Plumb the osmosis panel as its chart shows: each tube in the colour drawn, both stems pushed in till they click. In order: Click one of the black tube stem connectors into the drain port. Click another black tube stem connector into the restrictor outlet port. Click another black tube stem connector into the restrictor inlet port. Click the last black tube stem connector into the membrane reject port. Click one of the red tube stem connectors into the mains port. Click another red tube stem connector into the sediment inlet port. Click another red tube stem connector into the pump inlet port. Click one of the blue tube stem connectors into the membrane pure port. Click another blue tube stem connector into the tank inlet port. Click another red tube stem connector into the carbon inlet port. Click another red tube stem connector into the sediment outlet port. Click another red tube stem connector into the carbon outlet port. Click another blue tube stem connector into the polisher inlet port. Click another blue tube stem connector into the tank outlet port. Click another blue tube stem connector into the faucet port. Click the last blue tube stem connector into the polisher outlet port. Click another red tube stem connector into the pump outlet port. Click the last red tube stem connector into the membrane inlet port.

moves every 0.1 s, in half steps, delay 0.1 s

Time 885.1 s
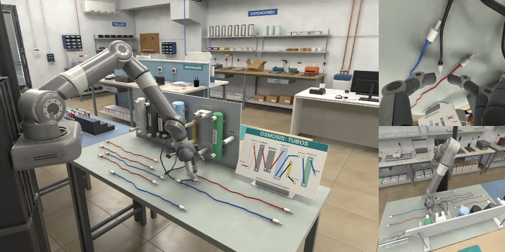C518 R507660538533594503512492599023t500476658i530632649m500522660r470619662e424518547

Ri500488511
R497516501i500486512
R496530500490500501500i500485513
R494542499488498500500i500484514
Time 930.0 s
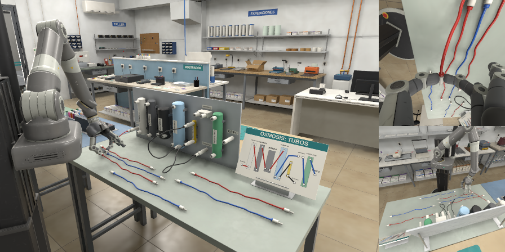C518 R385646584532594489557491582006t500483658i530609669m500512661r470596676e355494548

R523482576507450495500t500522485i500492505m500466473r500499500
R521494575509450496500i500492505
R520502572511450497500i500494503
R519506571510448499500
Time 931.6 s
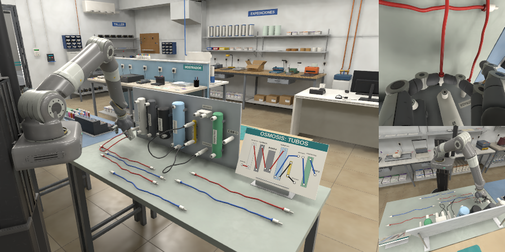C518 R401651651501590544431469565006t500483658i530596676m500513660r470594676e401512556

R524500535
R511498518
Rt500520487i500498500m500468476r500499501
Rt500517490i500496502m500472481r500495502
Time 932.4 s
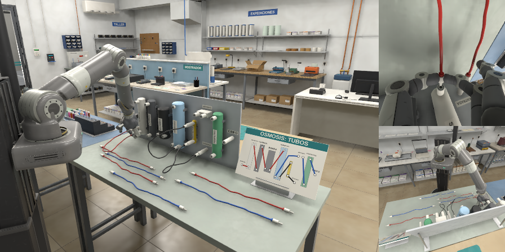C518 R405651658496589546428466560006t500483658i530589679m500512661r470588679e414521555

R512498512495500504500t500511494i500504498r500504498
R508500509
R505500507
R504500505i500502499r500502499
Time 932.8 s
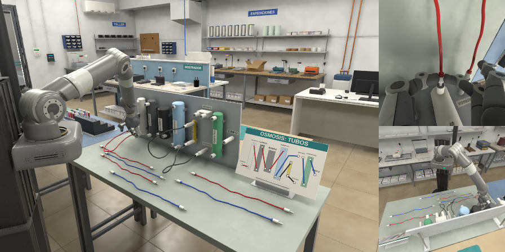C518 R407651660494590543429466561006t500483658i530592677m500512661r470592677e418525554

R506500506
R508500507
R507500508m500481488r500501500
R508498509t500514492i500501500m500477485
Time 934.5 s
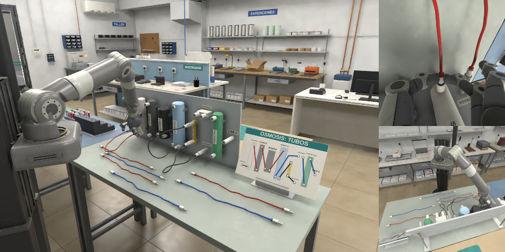C518 R410651663494590543429466561006t500483657i530595676m500513660r470595676e420530555

hold
R514498513
R508500510
R506500506
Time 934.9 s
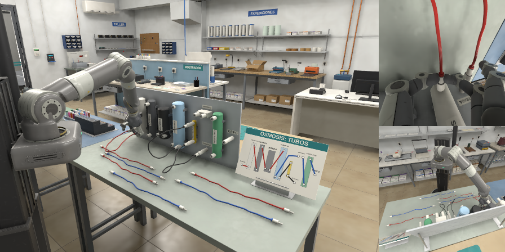C518 R410651663494590543429466561006t500483657i530595676m500513660r470595676e420530555

R502500501
R501500498
R498500496
hold
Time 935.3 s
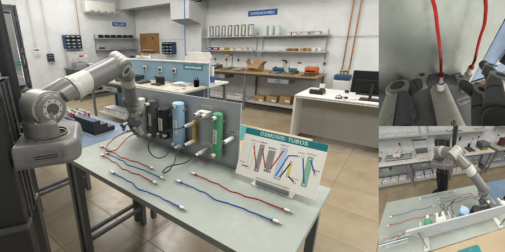C518 R410651663494590543429466561006t500483657i530595676m500513660r470595676e420529555

Rt500520487i500499500m500468476r500499500
Rt500522486m500465473
Rt500522485
Rt500517490i500501500m500472481r500501500
R498500499t500506497m500489495
R500500500t500499500i500500501m500501500r500500501
Rt500498500i500499500m500502500r500499500
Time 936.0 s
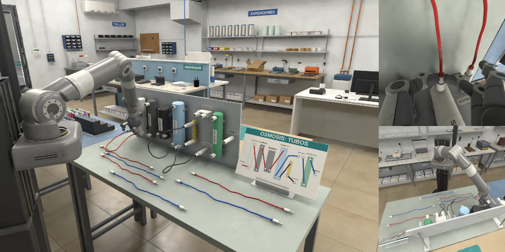C518 R409651663494590543429466561006t500483658i530595676m500512661r470595676e420529555

R499500497t500497500m500503500
R488490481t500496500m500504500
R477478461500504500500t500492500i500515492m500509499r500515492
R466460436499508497500t500495500i500517491m500507499r500517491
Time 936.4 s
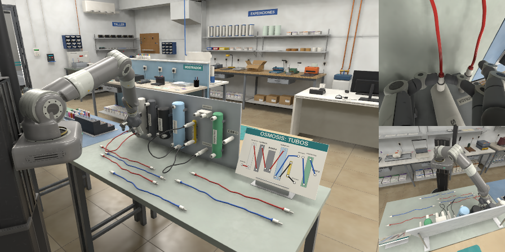C518 R408650661494590543429466561013t500480658i530593677m500516661r470593677e419526554

R457450419497510494500t500498500i500521488m500504499r500521488
R456444412494510490500i500518488r500518488
R460442410493510489500i500513490
R466440408493510489500i500508493r500508493
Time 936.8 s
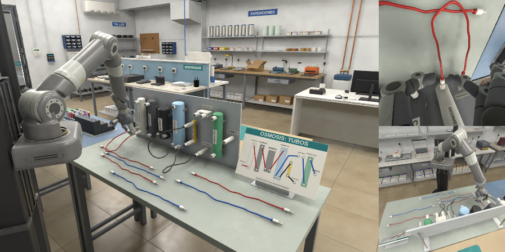C518 R400640645501591542432469566023t500475658i530616664m500522660r470616664e405504550

R467440409492510486500
R467440409489510482500
R470440408488510481500
R475438407488508481500
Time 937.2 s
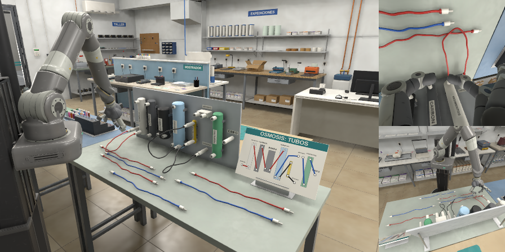C518 R393627625513592538434479573023t500476658i530624657m500522660r470624658e383485539

R482438408488508481500
R486438409488510481500r500501500
R490438406487512483500
R495438405487514483500
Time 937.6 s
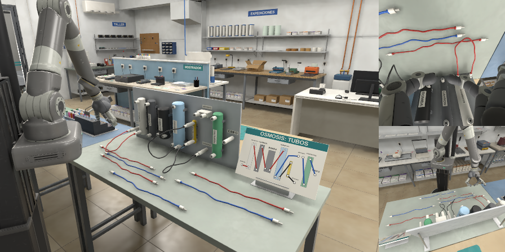C518 R389613604527592530437493578023t500476658i530624657m500522660r470625657e371472523

R503438404488514484500
R509442406489516487500
R516446405487520490500
R527450407489524491500
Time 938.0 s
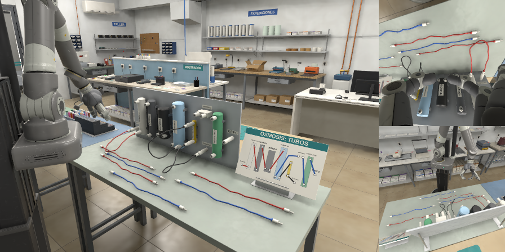C518 R390600583539590520446505584023t500476658i530624657m500522660r470625657e369464504

R538454407490526494500
R550464406492528498500
R561476411496530500500
R574494421497534501500
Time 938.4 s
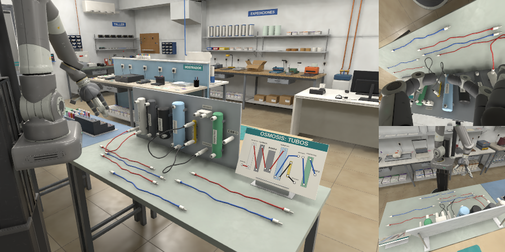C518 R398590562545589507463512592023t500476658i530624657m500522660r470625657e371461486

R583510428499536502500
R588528440501538503500
R589542450502540504500
R588556461504540505500
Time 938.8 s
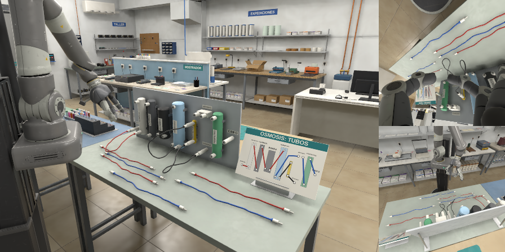C518 R415592546543590496488511599023t500476658i530624657m500522660r470625657e373460480

R585566469507540504500
R581574476510540503500
R577580480512540503500
R572588484511538502500
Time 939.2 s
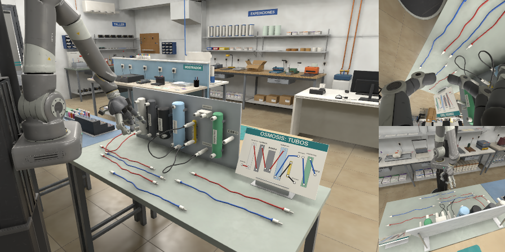C518 R434607538536592488519506598023t500476658i530624657m500522660r470625657e379463497

R566592490511536502500
R557598494512532500500
R550602494510530499500
R540606498507528500500
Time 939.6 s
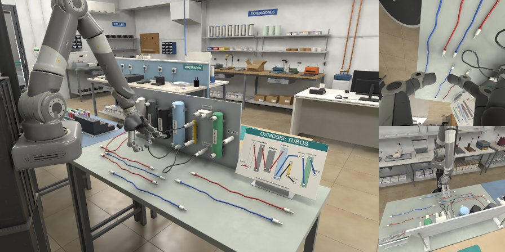C518 R448627535531594485545499589023t500476658i530624657m500522660r470625657e392473519

R533606499507524500500
R523604500505518499500
R515594502504514498500
R507570504503508499500
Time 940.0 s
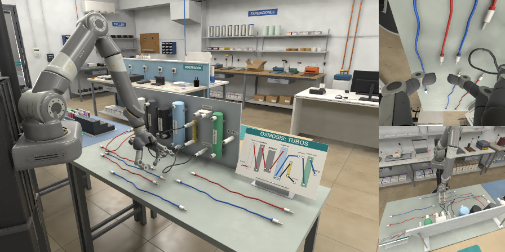C518 R455650534528595483562496579023t500476658i530624657m500522660r470625657e402492540

R501546503
R500522500
hold
hold
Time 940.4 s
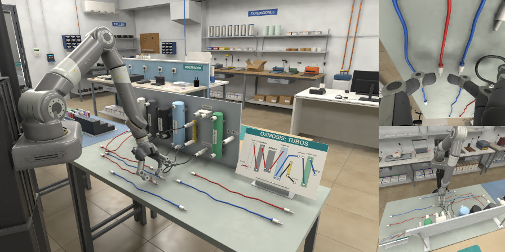C518 R456661534527595483565495576023t500476658i530624657m500522660r470625657e405502549

R500500500
R500502500
R501512498
R503524499499498497500
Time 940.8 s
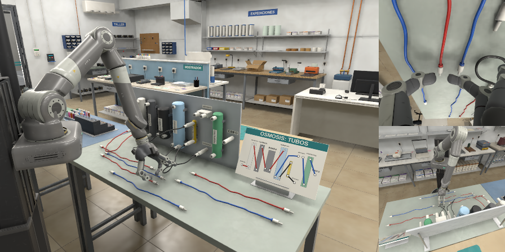C518 R456661534527595483564495576023t500476658i530624657m500522660r470625657e404503549

R504534498
R503536499500498500500
R501526498
R501516498
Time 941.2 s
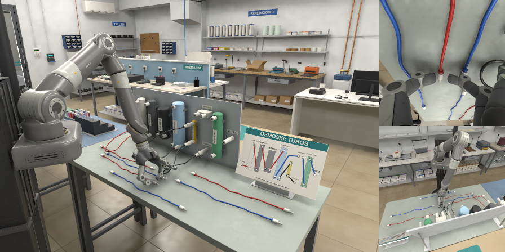C518 R457668534528594483564495577023t500476658i530624657m500522660r470625657e404510554

hold
Rm500501502
hold
hold
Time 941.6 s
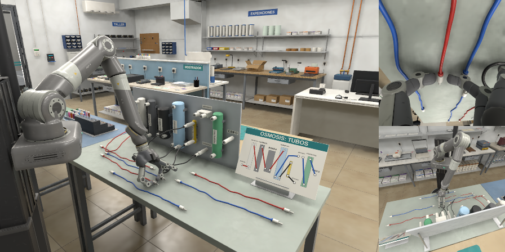C518 R457669534529594484563493577022t500476658i530624657m500521659r470625657e403512555

Rt500504500m500498502
Rt500505500m500497501
Rt500505500m500497501
Rt500504500m500496501
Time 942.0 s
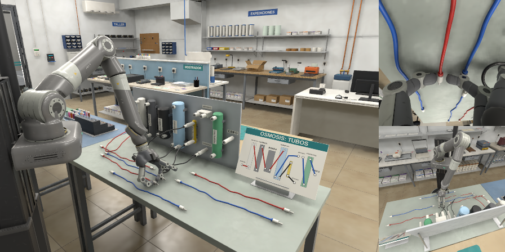C518 R457669534529594485563493577017t500478658i530624657m500518659r470625657e402512556

Rt500504500m500497501
Rm500496501
Rt500501499m500497499r500499501
Rt500506497i500494505m500488494r500496504
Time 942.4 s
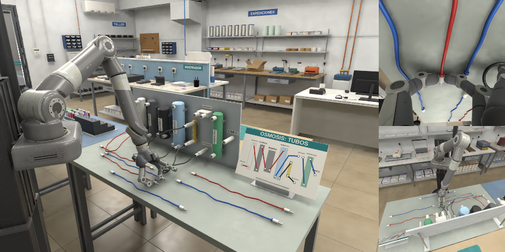C518 R457669534529594484563494577009t500482658i530624657m500515660r470625657e403512555

Rt500512493i500493506m500480488r500493506
Rt500513493i500492506m500479487r500491507
Ri500492506r500490507
Rt500513493r500494505
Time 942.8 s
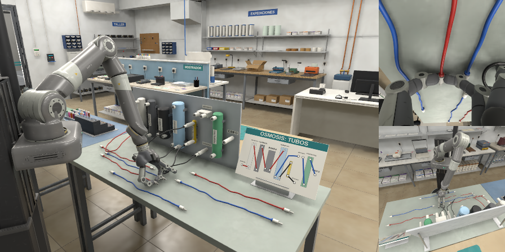C518 R457669534528594483563494577007t500482657i530622659m500513659r470619662e404512555

Ri500492506r500498502
hold
hold
R496484500t500519489i500492506m500471480
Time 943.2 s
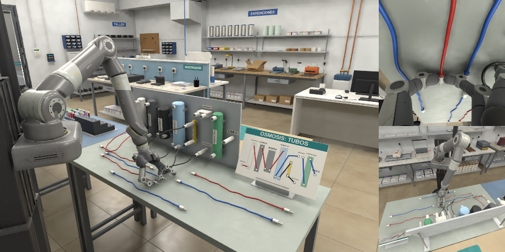C518 R457669534529594484563494577007t500483657i530619661m500513659r470608670e404512555

R490458501t500521487m500468477r500501499
R471432506494500503500i500492505m500469477r500501499
R450420515491500508500t500518489i500492505m500472481r500499500
R427436527486496513500t500515491i500492505m500476485
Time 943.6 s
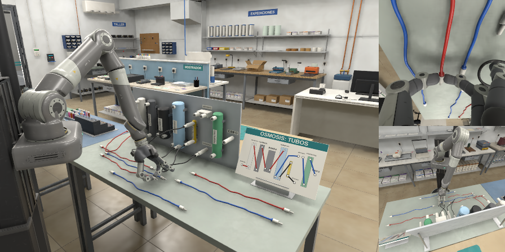C518 R454661535528594483563496577007t500483658i530611667m500513660r470605672e402502550

R412458536482490515500t500517490i500492505m500473482r500503498
R401476547483480513500t500519488i500492505m500470479r500506496
R400488557487470511500t500522485i500491504m500467475
R404492565491460508500i500493503m500466474
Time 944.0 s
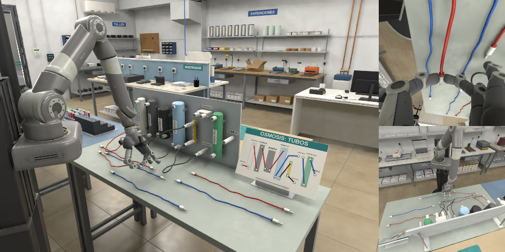C518 R436650542521594474556510582007t500483658i530602673m500513660r470601674e397491542

R416492573496456507500t500521486i500495502m500467476
R429488582503454502500m500467475
R447486587512452500500t500522484m500466473r500506496
R468486590520452498500
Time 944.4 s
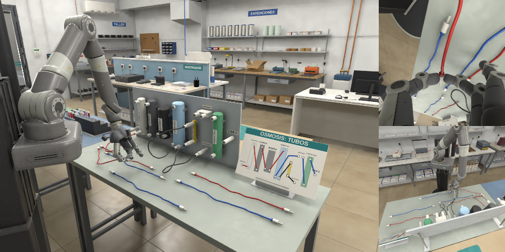C518 R417648558526594479527514595006t500483658i530594676m500513660r470601674e385490544

R489488586526454499500
R503490574528460500500
R511494560529466503500
R515496553527470504500
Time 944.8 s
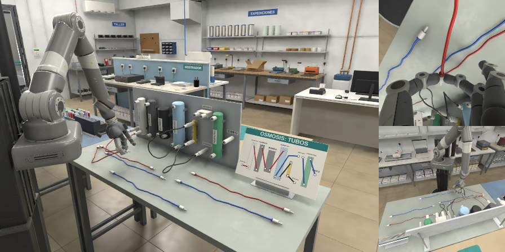C518 R413646576530595502496499600006t500483658i530594676m500513660r470602674e375488543

R519494551529472505500e424530523
R525492552531472506500e454532527
R535494555536468509500e502534532
R542496559539466513500
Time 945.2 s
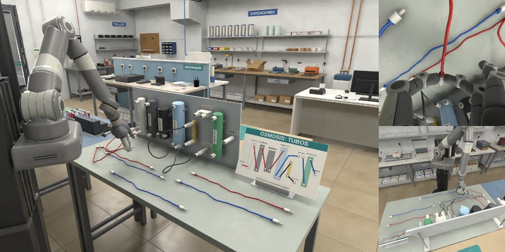C518 R416645590522593531471476593006t500483658i530594676m500513660r470602674e363492547

R549498563539466516500
R552498565538466518500
R556498567536466521500e630554523
R561498570534466525500e634566516
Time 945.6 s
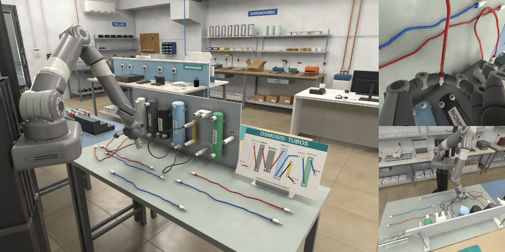C518 R425644605500581558453448572006t500483658i530594676m500513660r470602674e379501554

R565500571526468522500e625570508
R567502567519472518500e607570502
R553500552514480513500e574556499
R535500535
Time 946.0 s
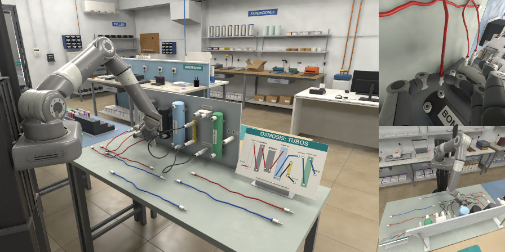C518 R437643621473567569448429548006t500483658i530594676m500513660r470602674e404515557

R519498518503498502500t500522485
R509498505502500501500t500520487m500469477
Rt500517489i500497501m500473481r500504498
Rt500514492i500494503m500478486r500502499
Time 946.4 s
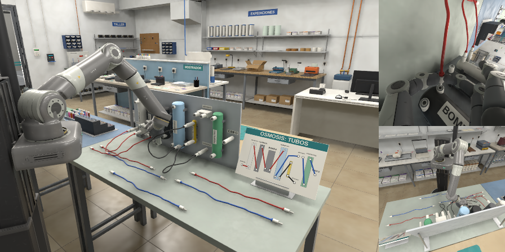C518 R442643626467564570448426543006t500483658i530594676m500513660r470602674e410520556

R500500500t500511493i500496502m500482489r500502498
R501500503i500499500r500502499
R508498507497496501500i500503499r500503498
R511496509496494502500
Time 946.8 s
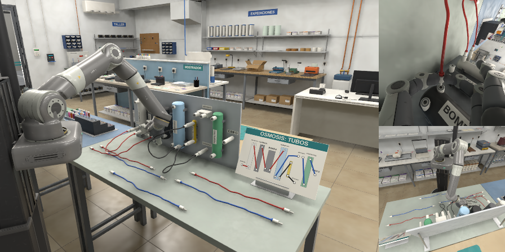C518 R442643627468564570448426543006t500483658i530589678m500513660r470602674e410520556

R511498509i500503499
R508500507
R505500507
R506498506
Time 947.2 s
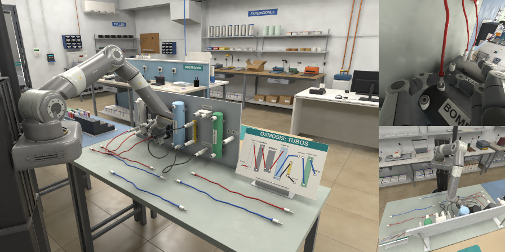C518 R444643628465564568448426543007t500483658i530593677m500513660r470604673e411522557

R506500506
R506500506
R508498507t500512493i500501499m500481488
R508498509t500514491m500477485r500504497
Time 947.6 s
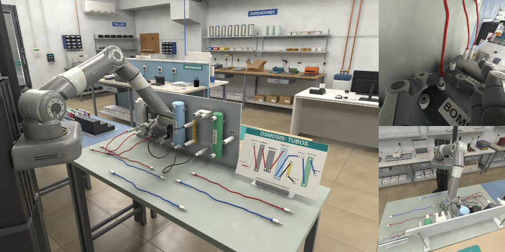C518 R445643630465564568448426543007t500483658i530593677m500513660r470604673e412523557

R510500511t500517490m500474482
R509500508t500519488m500471479
Rt500520486m500468476
Rt500522485m500466473r500505497
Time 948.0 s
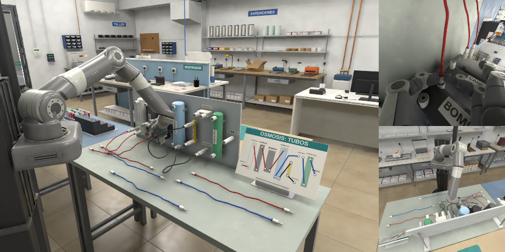C518 R446643631465564568448426543006t500483658i530594676m500513660r470603673e412523557

hold
hold
R508498509
R514498513
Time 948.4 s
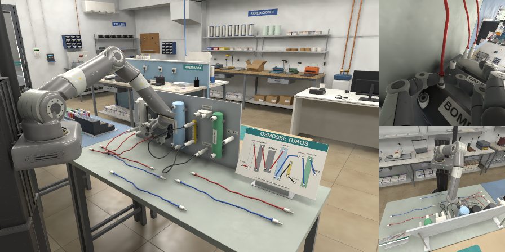C518 R446643631465564568448426543006t500484658i530594676m500513660r470607671e412523557

R518498517
R519498518
R518498517
R516498516
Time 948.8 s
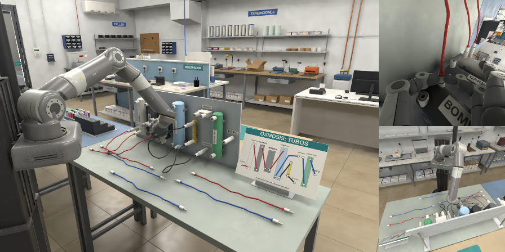C518 R447643632465564568448426543006t500484658i530594676m500513660r470608670e413525557

hold
hold
R512498512
R508498509
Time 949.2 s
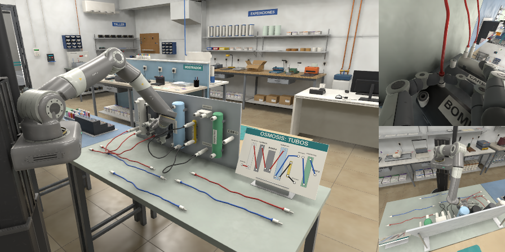C518 R447643632465564568448426543006t500484658i530594676m500513660r470608670e413525557

R504498505
R503498502
R501498498
R499498497
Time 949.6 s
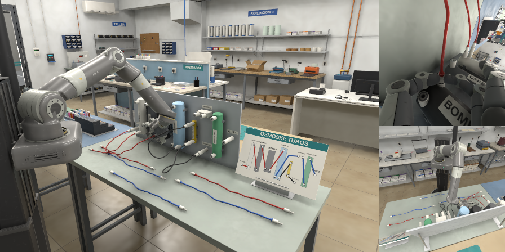C518 R447643632465564568448426543006t500484658i530594676m500513660r470608670e413524557

R498498496
Rt500521485m500467475
hold
Rt500522484m500466473
Rt500517489m500473481
R499498497t500506497m500489495
R501498498t500499500m500501500
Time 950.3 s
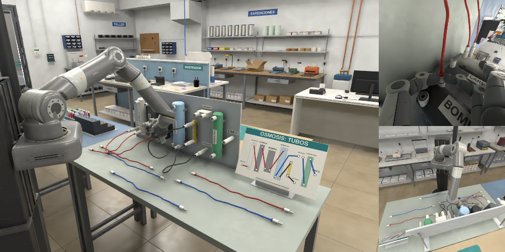C518 R447643632465564568448426543006t500484658i530594676m500513660r470608670e413524557

R502500501t500498500m500502500
R499500497t500497500m500503500
R492490482t500496500m500504500
R483474465498500499500t500493499i500514493m500508499r500508494
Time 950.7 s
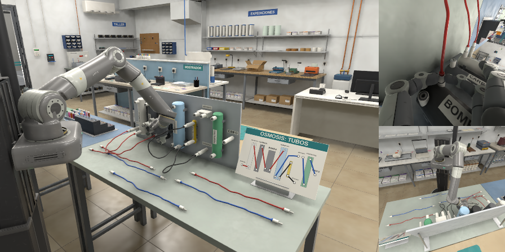C518 R447643631465564568448426543011t500481659i530594676m500515661r470608670e413523557

R476448449493492492500t500495499i500520489m500506499r500507495e459438490
R471430442486482485500r500512490
R467426446481474477500t500499500i500515490m500501500
R468430451479468469500i500512491r500509493
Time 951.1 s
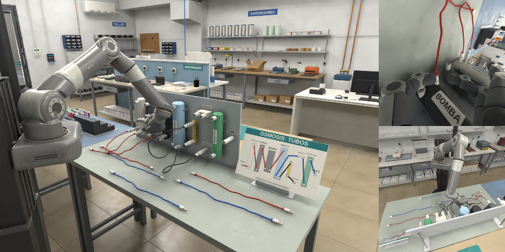C518 R443635623466568565443430543022t500476658i530609669m500522660r470612667e405511554

R469436454476466465500i500509492r500508493
R468444456477466464500t500501500i500505495r500508493
R465454457482464464500r500505496e400456481
R463462453484464463500i500502499r500505496
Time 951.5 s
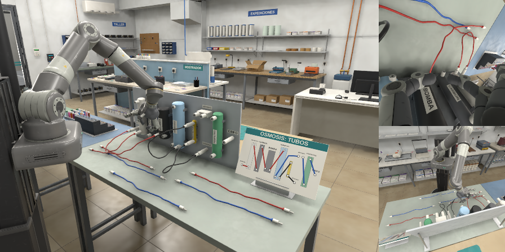C518 R436620610473586543417456535023t500475658i530623658m500522660r470619662e386496550

R459476448487464462500r500505496
R454488443490462462500
R452504440494458466500
R451520437497456470500
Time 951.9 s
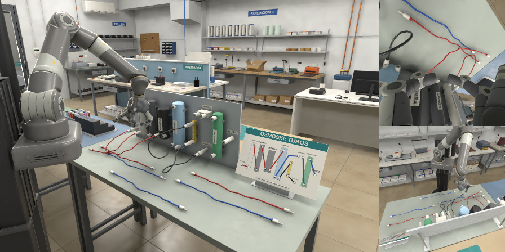C518 R427614599488595530402484512023t500476658i530625657m500522660r470624658e366488543

R454538436501454475500e459484476
R454548436504452481500e480492486
R455558439503450490500
R456566440501450498500
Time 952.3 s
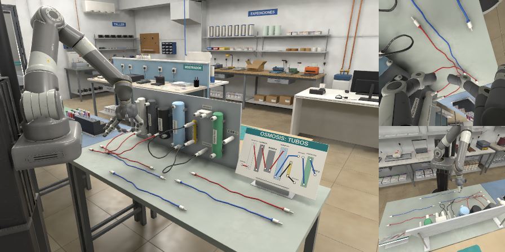C518 R416621585496596529403503477022t500476658i530625657m500522660r470625657e357483537

R460574442500452504500
R460578442499452509500e533548554
R461582445498454511500e532562565
R461586447497460510500e530570564
